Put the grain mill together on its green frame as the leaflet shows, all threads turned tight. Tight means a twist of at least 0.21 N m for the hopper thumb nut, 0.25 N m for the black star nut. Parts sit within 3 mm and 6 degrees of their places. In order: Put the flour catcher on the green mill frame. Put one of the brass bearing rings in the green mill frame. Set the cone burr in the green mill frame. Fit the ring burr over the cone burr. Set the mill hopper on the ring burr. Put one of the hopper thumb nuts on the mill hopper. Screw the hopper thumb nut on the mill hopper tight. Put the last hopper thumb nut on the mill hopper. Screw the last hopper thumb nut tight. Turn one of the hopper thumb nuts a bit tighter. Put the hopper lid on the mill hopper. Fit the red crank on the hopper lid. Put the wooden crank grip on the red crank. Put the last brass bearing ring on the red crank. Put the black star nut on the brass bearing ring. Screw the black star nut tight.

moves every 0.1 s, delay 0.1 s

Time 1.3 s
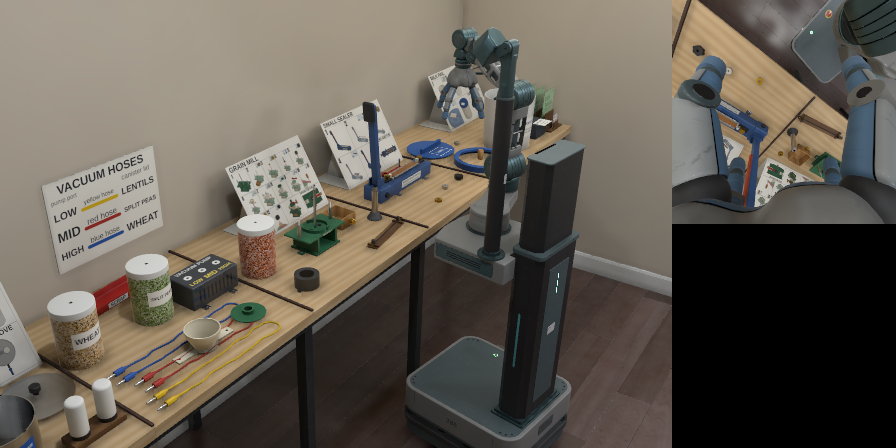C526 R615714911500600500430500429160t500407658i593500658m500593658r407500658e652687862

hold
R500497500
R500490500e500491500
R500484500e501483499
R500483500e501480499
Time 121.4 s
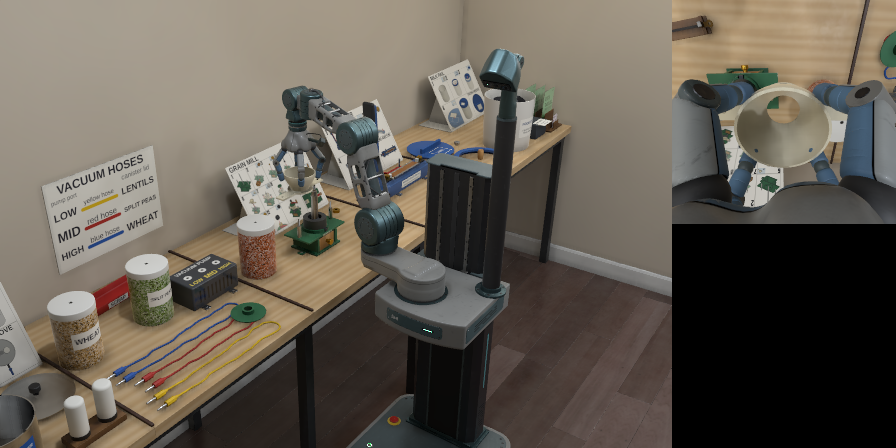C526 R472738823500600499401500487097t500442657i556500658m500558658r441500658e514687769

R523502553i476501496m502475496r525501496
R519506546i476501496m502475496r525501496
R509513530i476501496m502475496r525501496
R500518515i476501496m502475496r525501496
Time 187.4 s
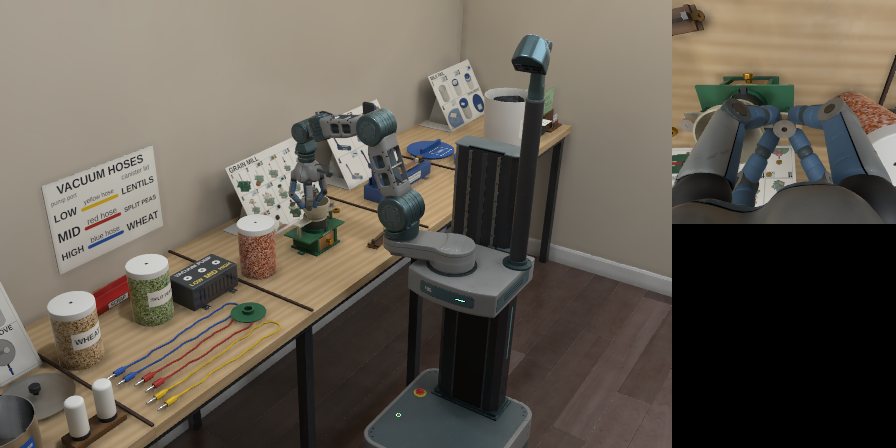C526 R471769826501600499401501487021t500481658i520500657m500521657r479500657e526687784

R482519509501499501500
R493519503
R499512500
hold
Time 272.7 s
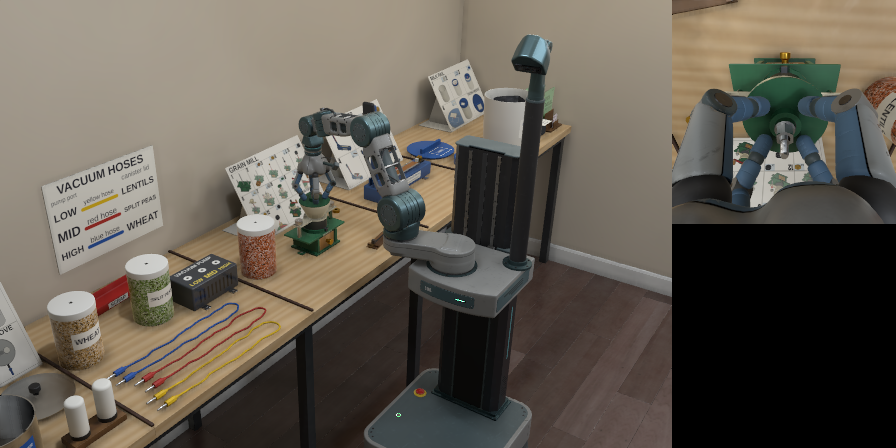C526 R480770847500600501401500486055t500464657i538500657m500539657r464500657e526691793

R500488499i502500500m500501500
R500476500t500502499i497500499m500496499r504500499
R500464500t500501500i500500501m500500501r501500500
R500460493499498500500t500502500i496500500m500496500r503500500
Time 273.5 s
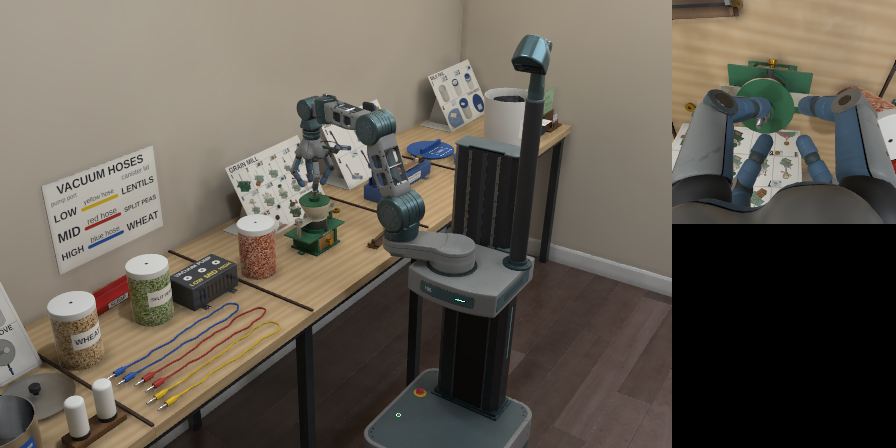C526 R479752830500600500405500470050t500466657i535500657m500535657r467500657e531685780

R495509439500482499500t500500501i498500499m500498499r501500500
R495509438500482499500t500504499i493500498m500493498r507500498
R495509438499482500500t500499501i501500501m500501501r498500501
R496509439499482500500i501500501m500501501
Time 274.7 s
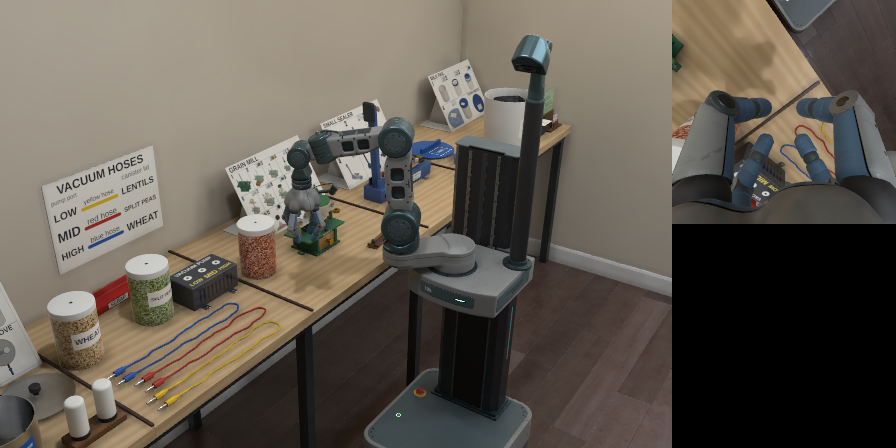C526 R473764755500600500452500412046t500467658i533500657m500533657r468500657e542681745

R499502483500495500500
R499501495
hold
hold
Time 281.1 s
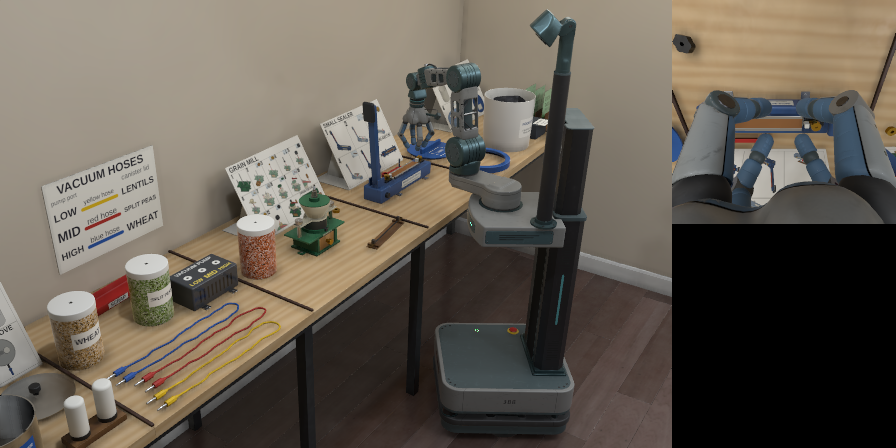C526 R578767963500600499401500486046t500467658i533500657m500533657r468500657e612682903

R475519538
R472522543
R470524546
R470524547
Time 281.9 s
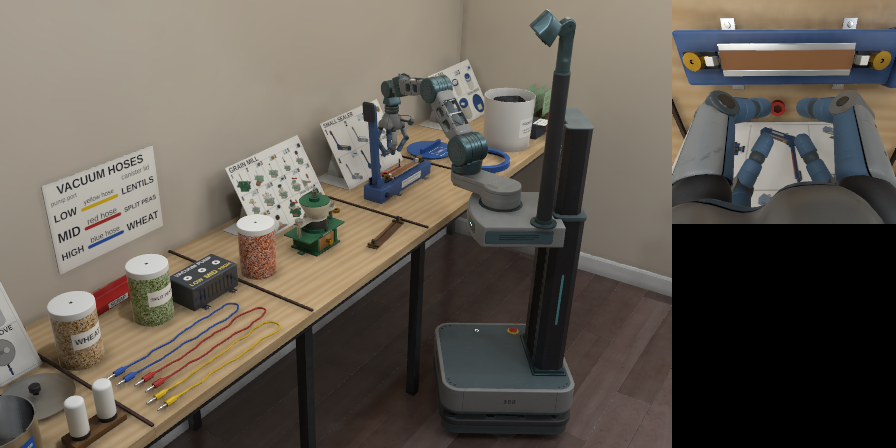C526 R556785998501600499401501487046t500467658i533500657m500533657r468500657e593706938

R489508516
R496502506
hold
hold
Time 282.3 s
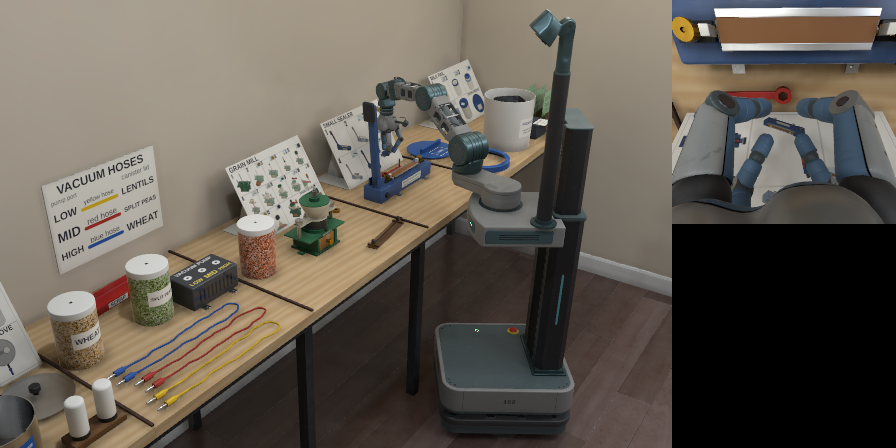C526 R553787999500600499401500487046t500467658i533500657m500533657r468500657e591711942

hold
R500512501
R500525501501499500500
R500533501
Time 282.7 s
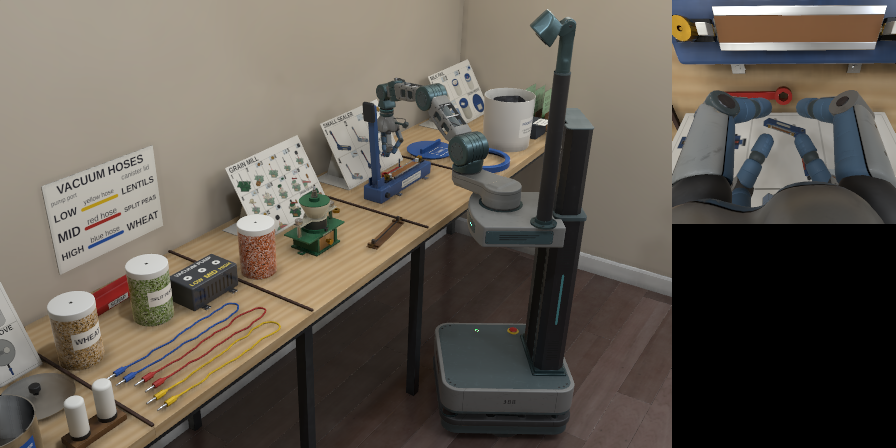C526 R553792999500600500401500486046t500467658i533500657m500533657r468500657e591713942

R499534500
R500533500
R500532501
R500528501
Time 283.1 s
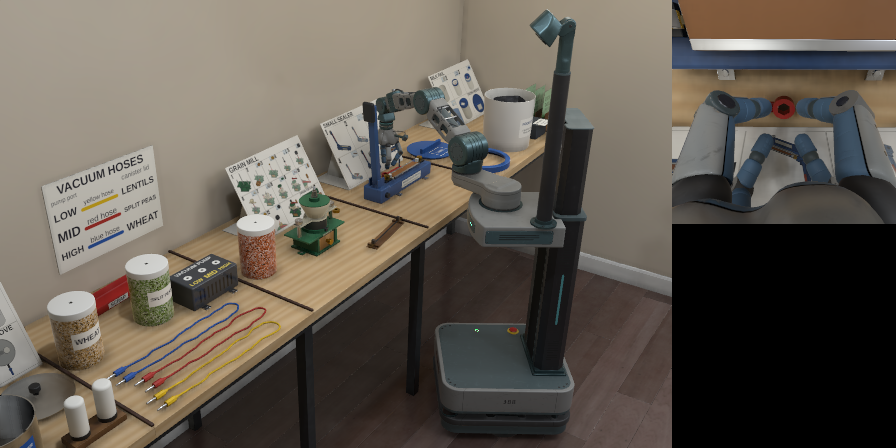C526 R553806999500600500401500486046t500467658i533500657m500533657r468500657e589718944

R500522500
R500516499
R500512500
R500507500
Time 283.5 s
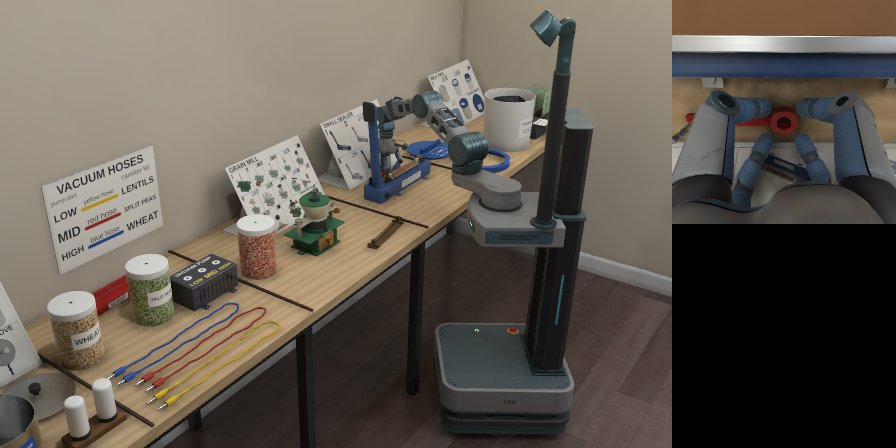C526 R553814999500600500401500486046t500467658i533500657m500533657r468500657e589721946

hold
hold
Rt500505500i496500500m500496500r504500500
hold
Rt500506500i496500500m500496500r504500500
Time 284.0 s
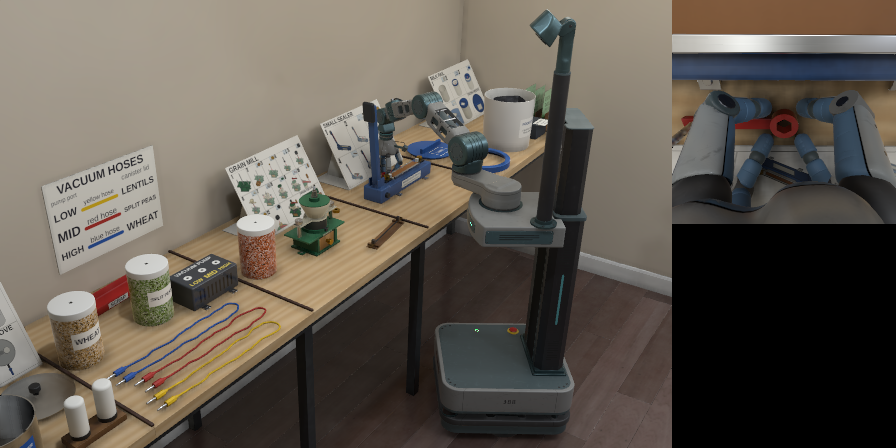C526 R553815999500600500401500486042t500470658i531500657m500531657r469500657e589721946

Rt500506499i496500500m500496500r504500500
Rt500506499i496500500m500496500r504500500
Rt500505500i496500500m500496500r504500500
Rt500504500i496500500m500496500r504500500
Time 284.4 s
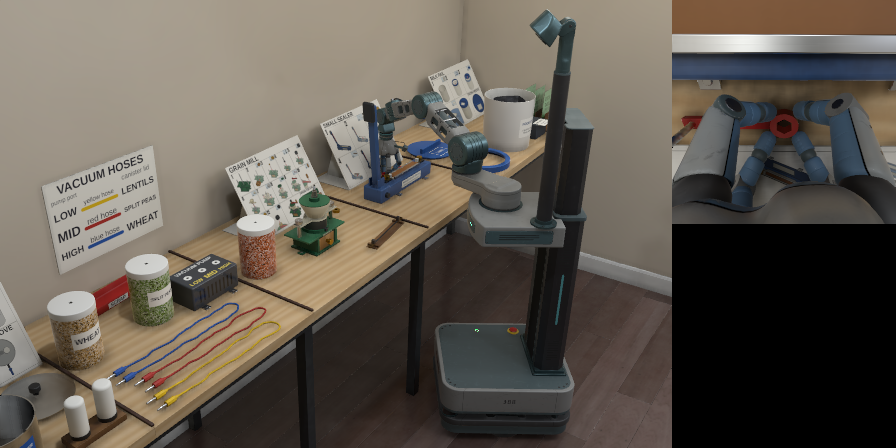C526 R553815999500600500401500486031t500476657i527500657m500527657r474500657e589721946

Rt500499500i496500500m500501500r504500500
Ri496500500r499500500
Rt500504498i497500498m500495498r504500498
Rt500509497i490500495m500487495r511500495
Rt500510496i488500494m500485494r514500494
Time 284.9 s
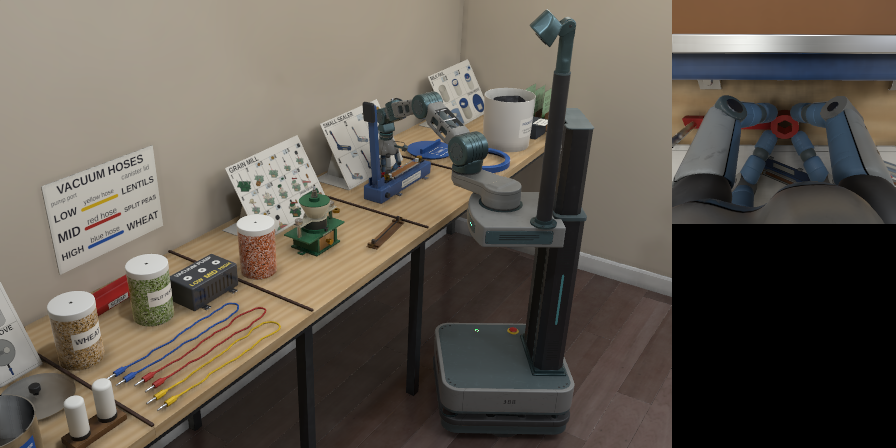C526 R553815999500600500401500486028t500478657i523500657m500525657r476500657e589721946

hold
hold
R500489500
R500477500
R502463499
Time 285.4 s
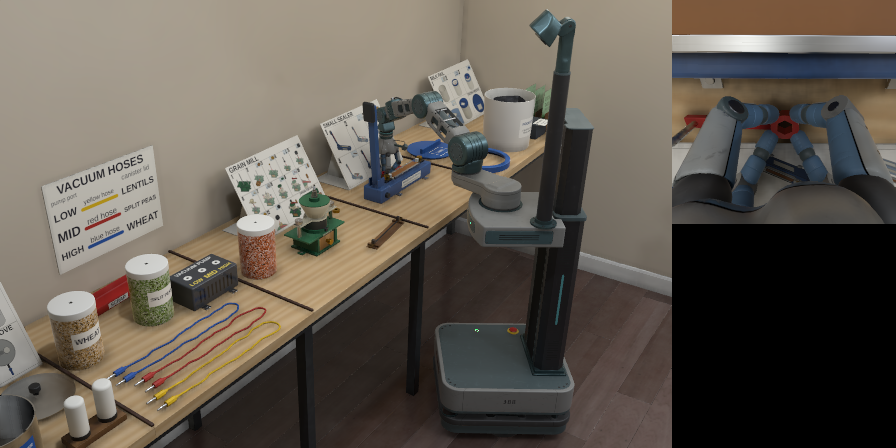C526 R553810999500600501401500486027t500478657i523500657m500525657r476500657e589719945

R506455497500502500500t500509496i488500495m500486494r514500494
R516450491500508500500t500510496i486500494m500484493r515500493
R528450483500514500500t500511495i485500493m500482492r517500492
R536451479500517500500t500512495i484500493m500481492r518500492
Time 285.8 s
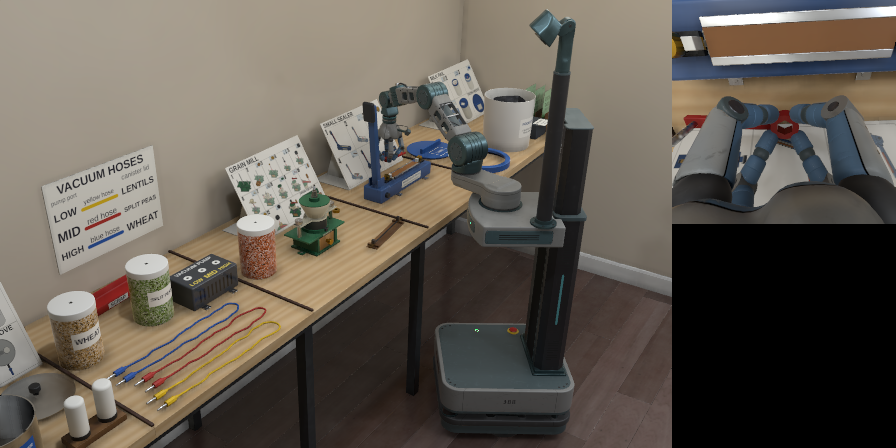C526 R560791999499600501400499497027t500479657i522500656m500525657r476500657e595705938

R539454477499519500500
R540456476499520499500
R541456476499520499500
R541455476499520499500
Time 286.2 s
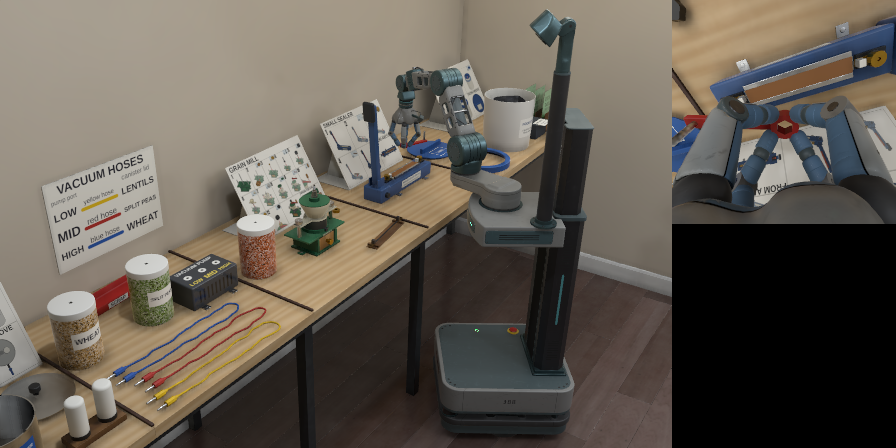C526 R576772989499600501403499524027t500479657i522500657m500525657r476500657e606690924

R541455476499520499500
R540455476499520499500
R540456476499519499500
R540457477499519499500
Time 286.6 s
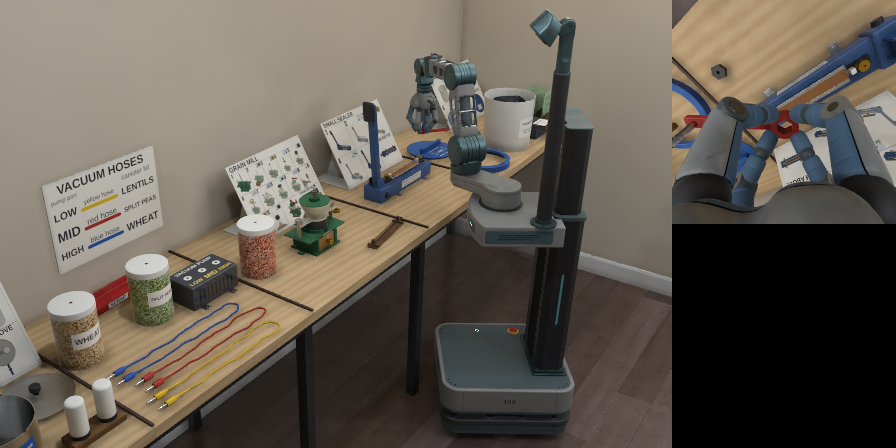C526 R593753979500600501414499551027t500479657i522500657m500525657r476500657e615683910

R538459479499519499500
R532465482499516500500
R524473486500512500500
R514485492499507500500
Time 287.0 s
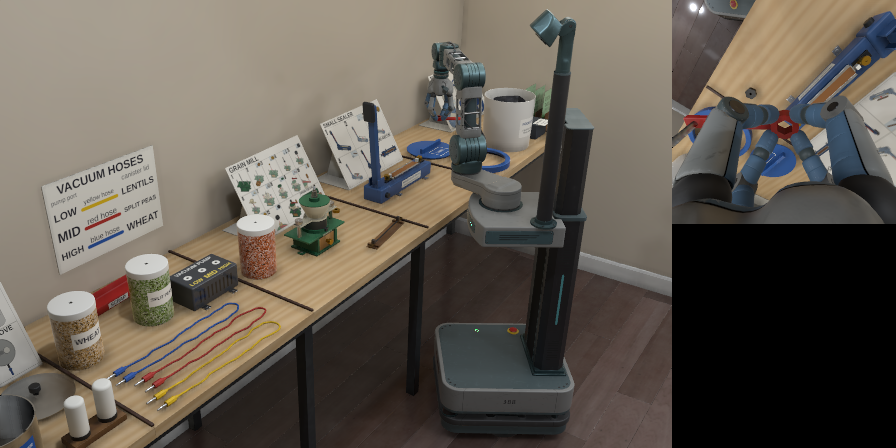C526 R606738971500600501428499569027t500479657i522500657m500525657r476500657e620681900

R505495497
hold
hold
hold
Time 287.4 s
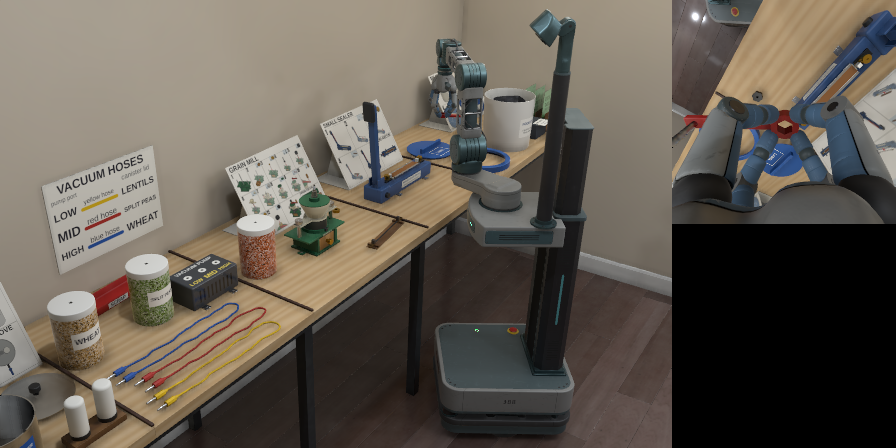C526 R608737971500600500429500571027t500479657i522500657m500525657r476500657e620681900

hold
hold
R500501500
hold
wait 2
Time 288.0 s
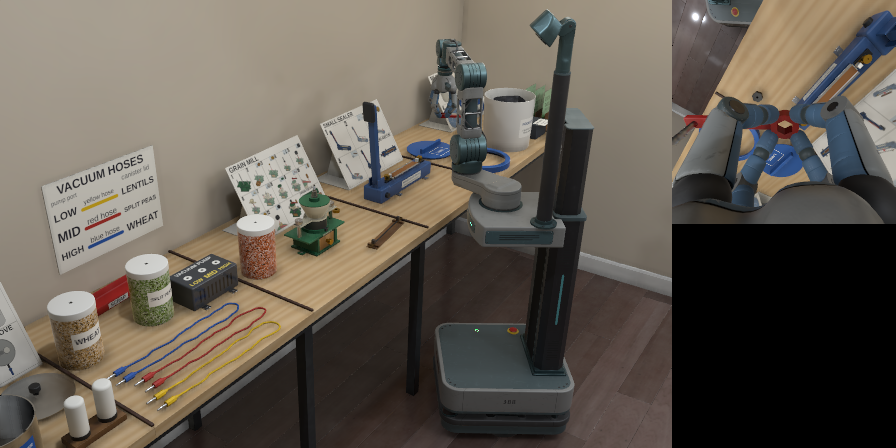C526 R608737971500600500429500571027t500479657i522500657m500525657r476500657e620681900

B500500502
B499500509
B497500520
Rt500512494i485500493m501481491r518500491 B496500531
B495500540
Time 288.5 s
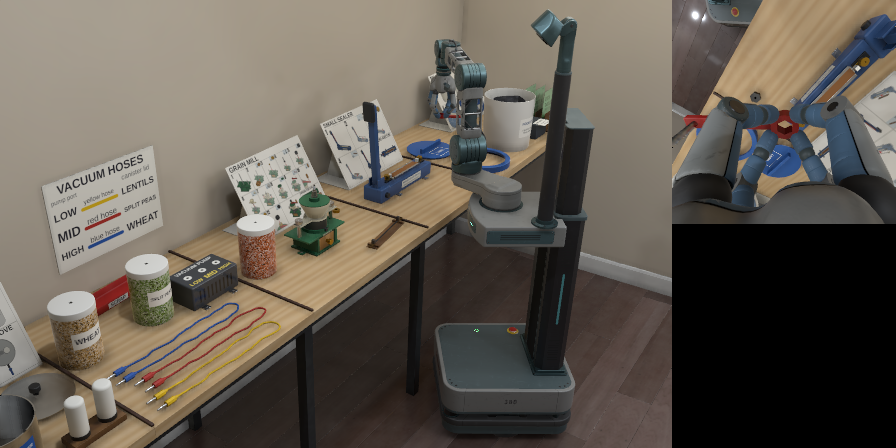C526 R604737968500600500426500568027t500479657i522500657m500525657r476500657e619681898

B493500548
R499500499 B492500555
B491500562
B490499568
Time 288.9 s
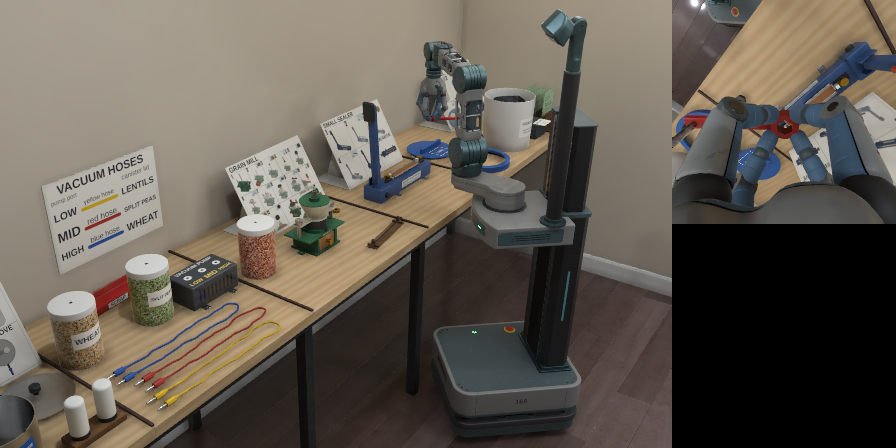C526 R592737958500600500417500556027t500479657i522500657m500525657r476500657e617681890

B490499573
B490499576
B489499578
B489499580
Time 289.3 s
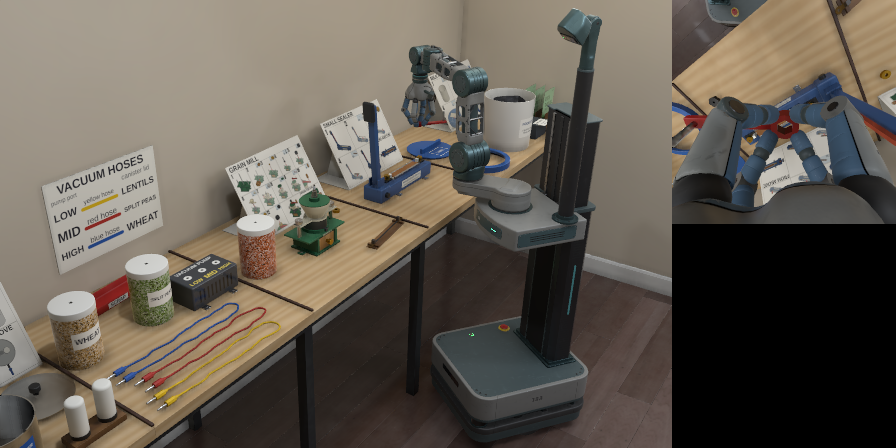C526 R576737940500600500407500536027t500479657i522500657m500525657r476500657e617681879

B489499580
B489499578
Rm501481490 B489499574
Rm501481490 B490499570
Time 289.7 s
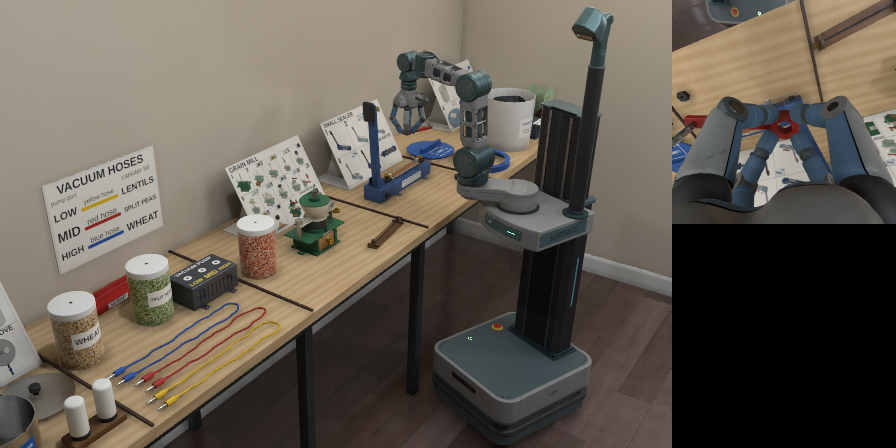C526 R565737917500600500401500512027t500479657i522500657m500525657r476500657e619681868

Rm501481490 B491499564
Rm501481491 B492499558
B493499550
Rm501481491 B494500542
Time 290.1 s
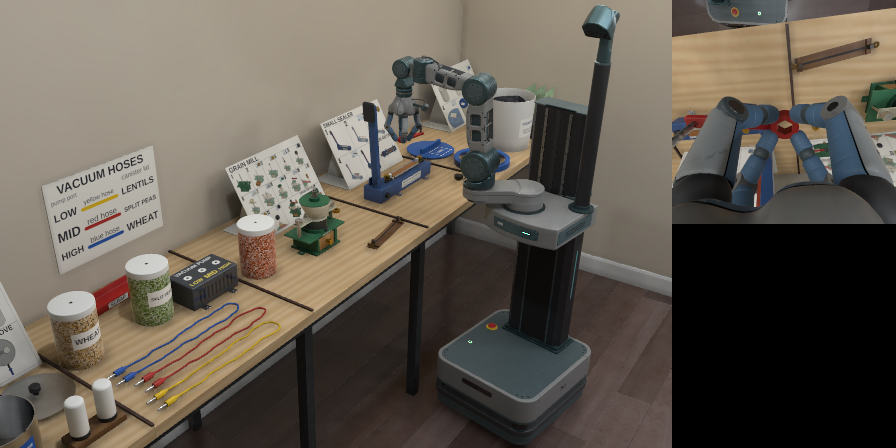C526 R561737898500600500400500493027t500479657i522500657m500525657r476500657e622681860

Ri486500493m501481491 B495500533
R500500501m501481491 B497500524
Rm501481491 B498500515
R500500501i486500494m501481491 B501500506
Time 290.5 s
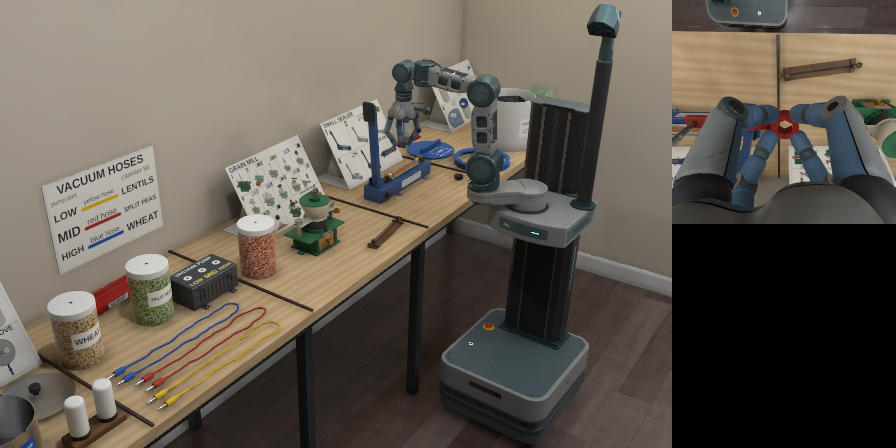C526 R560737888500600500401500484027t500479657i522500657m500525657r476500657e624681857

Rm501481491 B509500501
Rm501481491 B521500499
Rm502481491 B533500500
Rm502481491 B544500501
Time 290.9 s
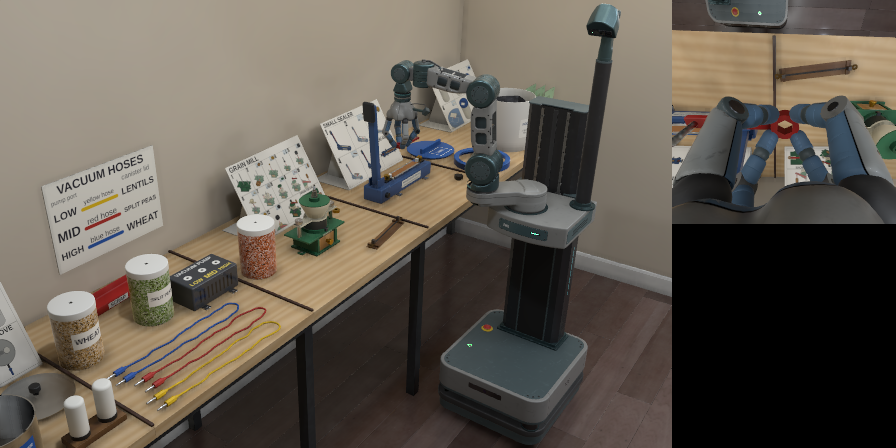C526 R556737884500600500401500484027t500479657i523500657m500525657r476500657e619681850

Rm502481491 B552500502
Rm502481491 B558500502
Rm502481491 B562500502
Rm502481491 B563500501
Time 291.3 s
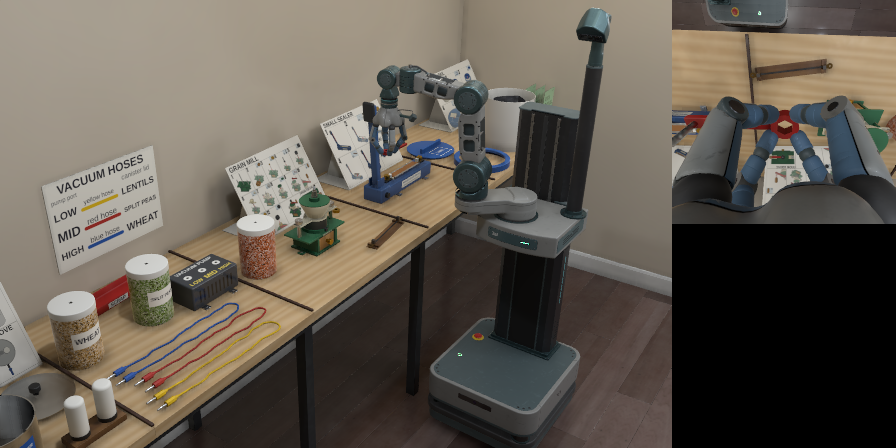C526 R541737865500600500401500483027t500479657i523500657m500525657r476500657e604681831

Rm502481491 B561500501
Rm502481491 B556500501
Rm502481491 B548500501
Rm502481491 B539500500
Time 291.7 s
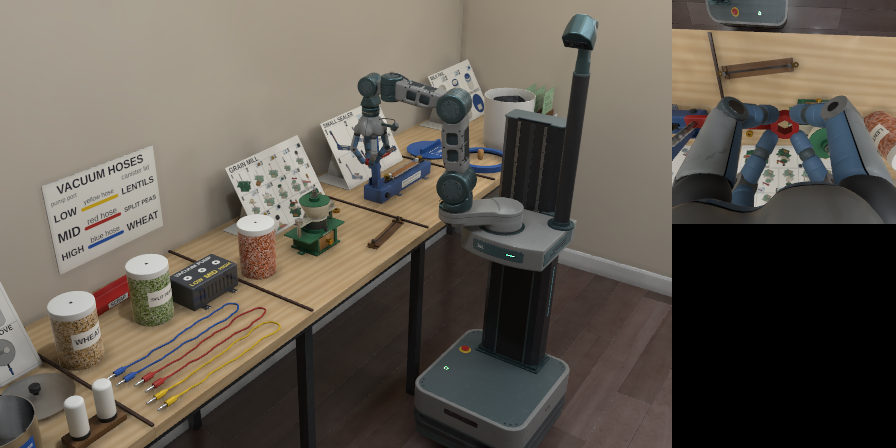C526 R525737844500600500401500483027t500479657i523500657m500525657r476500657e589681811

Rm502481491 B527500500
Rm502481491 B514500500
Rm502481491
Rm502481491
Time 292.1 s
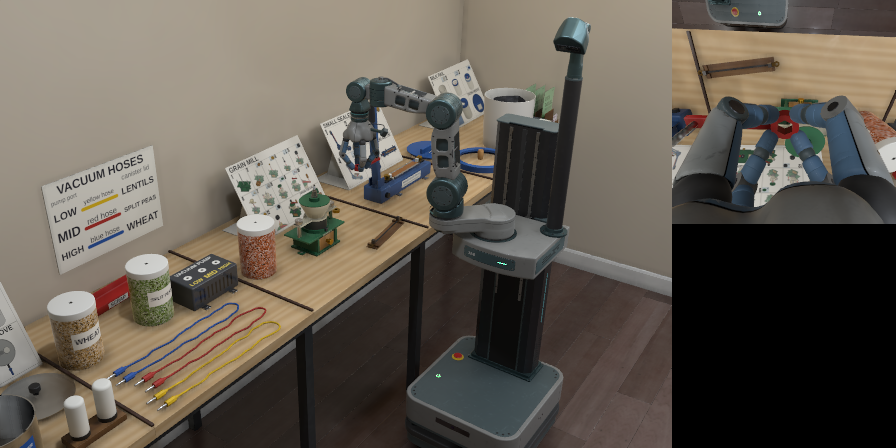C526 R519737836500600500401500483027t500479657i523500657m500525657r476500657e584681805

Rm502481491
Rm502481491
Rm502481491
Rt500513494m502481491
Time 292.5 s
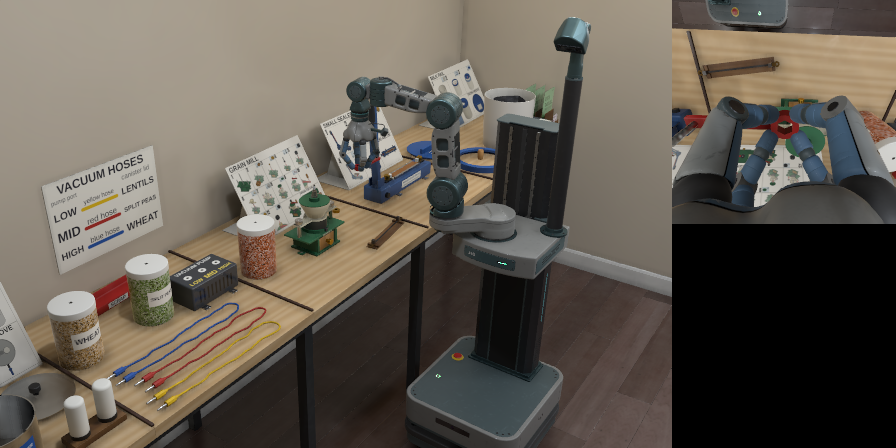C526 R519737836500600500401500483027t500479657i523500657m500525657r476500657e584681805

Rm502481491
Rm502481491
Rm502481491
Rm502481491
R498500500m502481491
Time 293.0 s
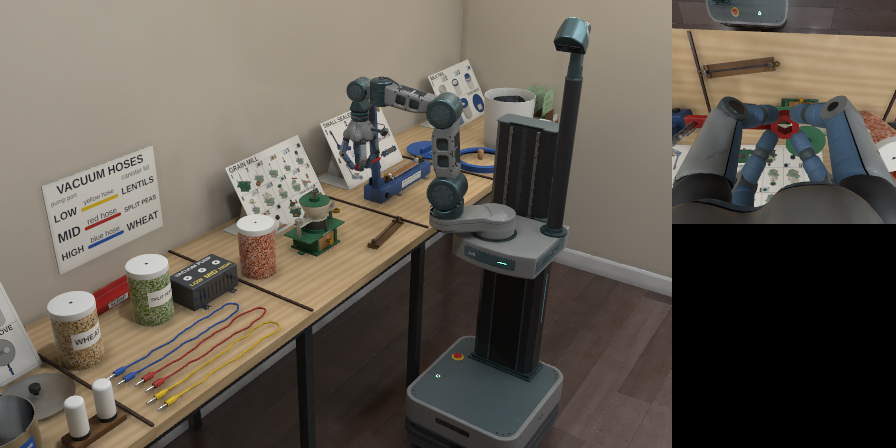C526 R519737836500600500401500483027t500479657i523500657m500525657r476500657e584681805

R487504503m502481491
R473509507m502481491
R459513511m502481491
R452515513m502481491e454514517
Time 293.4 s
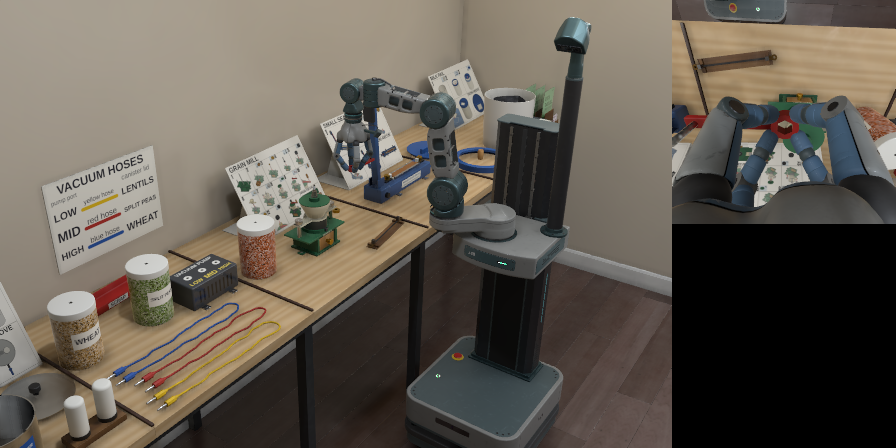C526 R509740839500600500401500483027t500479657i523500657m500525657r476500657e575682810

R448516513m502481491e451520517
R448516513i487500494m503481491e451525519
R453515513m503481491e457526521
R460514511m503481491
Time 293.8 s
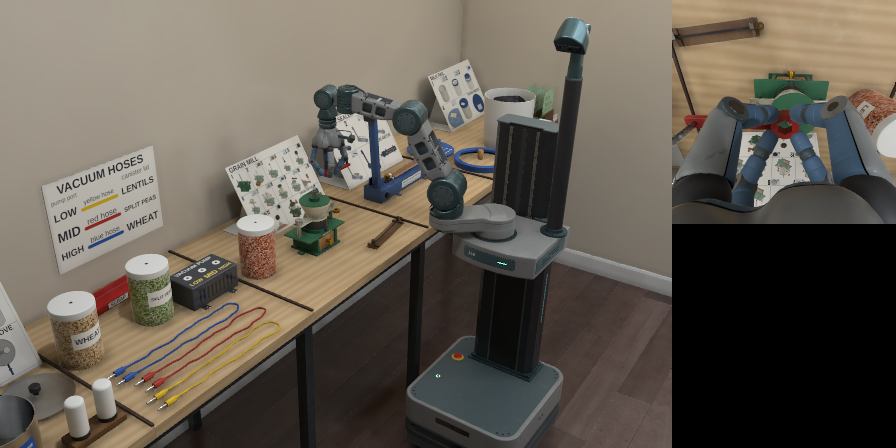C526 R488747844501600500401501483027t500479657i523500657m500525657r476500657e554692818

R473514507m503481491
R485514503m503481491
R494509501m503481491
Rm503481491
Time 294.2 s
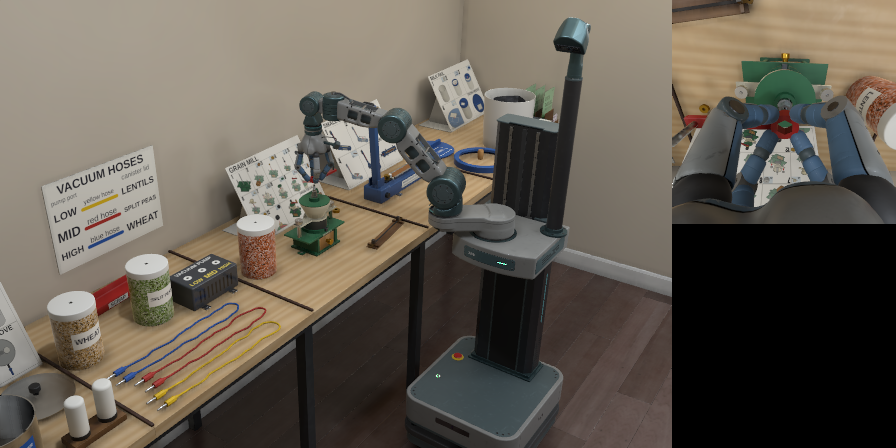C526 R480753846500600500401500483027t500479657i523500657m500525657r476500657e547698822

Rm503481491
Rm503481491
Rm503481491
Rm503481491
Rm503481491
R501499500m503481491
Rm503481491
Rm503481491
Rm503481491
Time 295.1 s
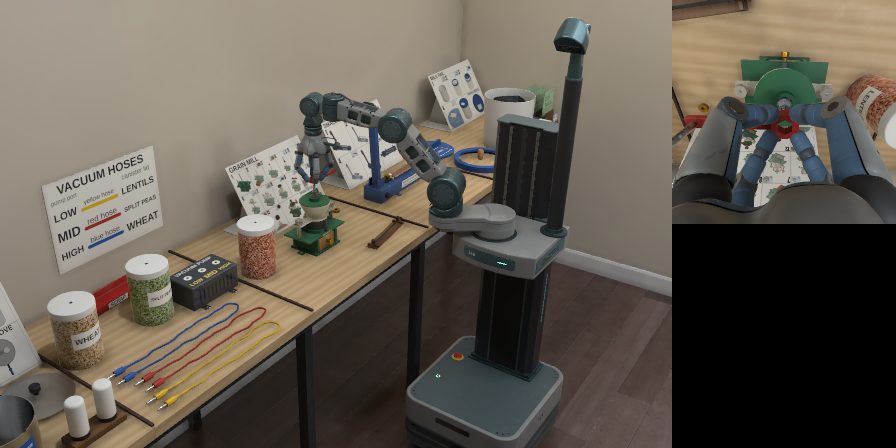C526 R480752846500600500401500483027t500479657i523500657m500525657r476500657e547698821

Rm503481491
Rm503481491
R501501499m503481491
R500503500m503481491
R500505500m503481491
R500505500m503481491
R500505499m503481491
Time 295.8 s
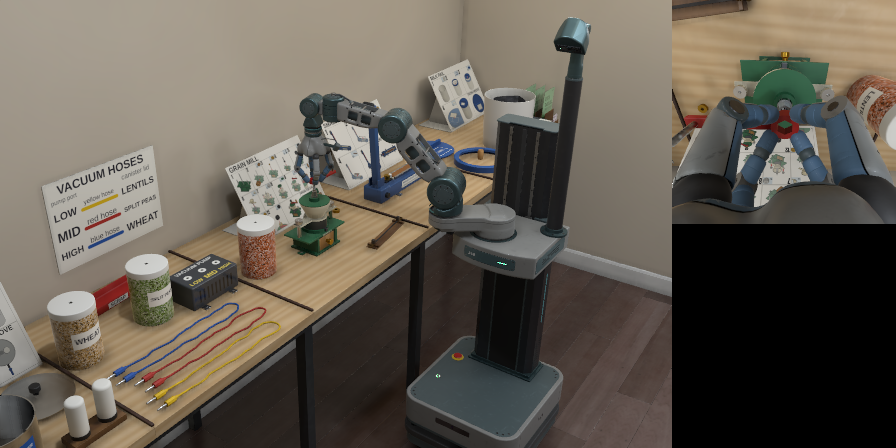C526 R480754846500600500401500483027t500479657i523500657m500525657r476500657e547698821

R500505499m503481491
R500506500m503481491
R500505501m503481491
R501505500m503481491
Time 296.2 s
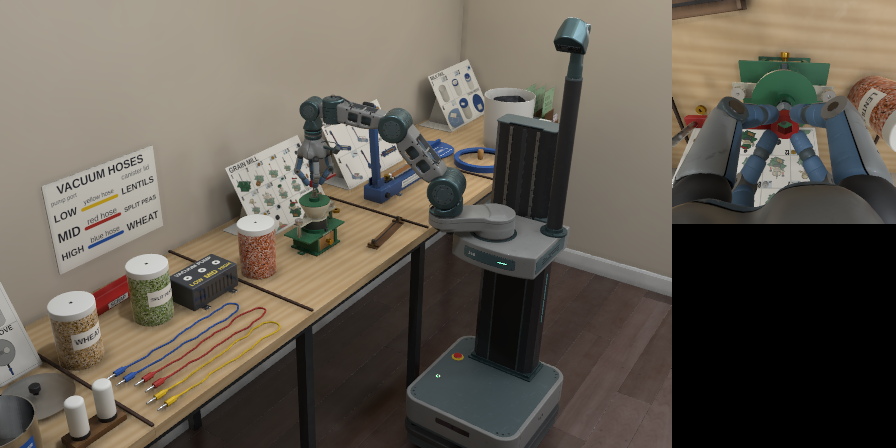C526 R480757846500600500401500483027t500479657i523500657m500525657r476500657e548698821

R501505500500500499500m503481491
R500505500m503481491
R499505500t501513494m503481491
R500506500t501513494m503481491
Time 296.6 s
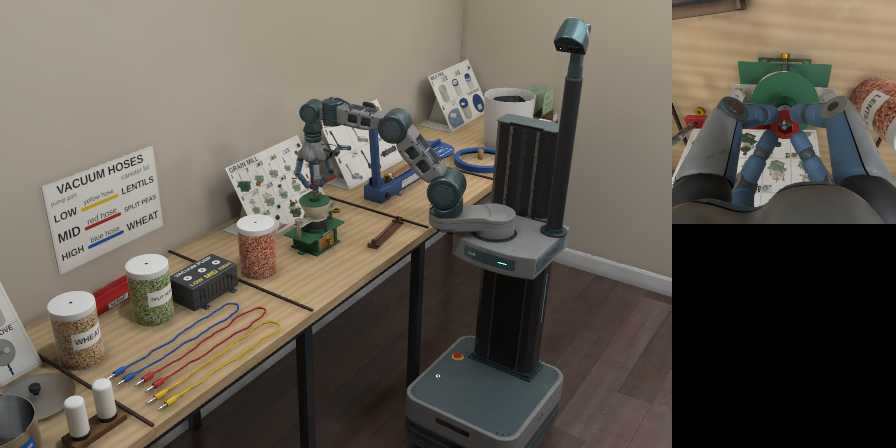C526 R480759846501600500401501483027t500479657i523500657m500525657r476500657e547698821

R501505500t501513494m503481491
R501505500t501513494m503481491
R500505499t501513494m503481491
R500505499t501513494m503481491
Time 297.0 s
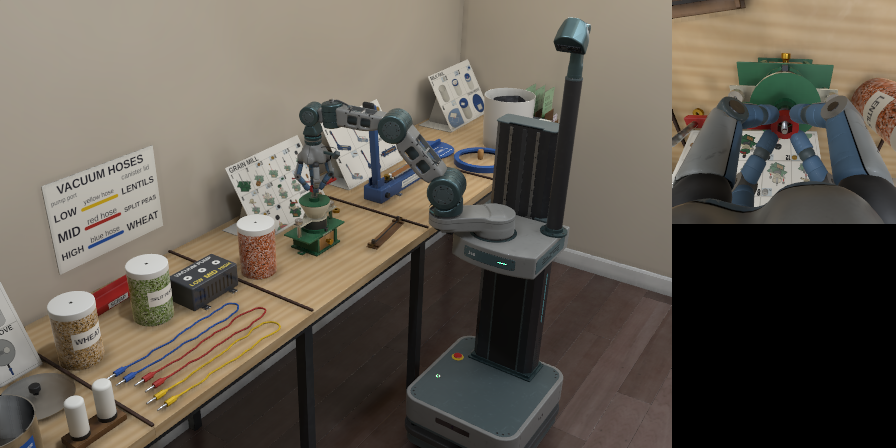C526 R480761846501600500401501483027t500479657i523500657m500525657r477500657e547698821

R500499500t501513494m503481491
Rt501513494m503481491
Rm503481491
Rm503481491
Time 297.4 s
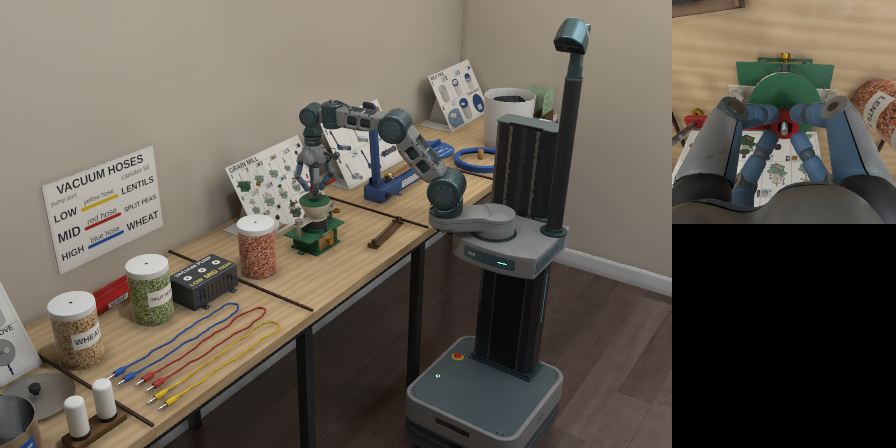C526 R480761846501600500401501483027t500479657i523500657m500525657r476500657e547698821

Rm503481491
Rm503481491
Rm503481491r517500492
R499501500m503481491
R498501501500498501500m504481491
R498501500500496501500m504481491
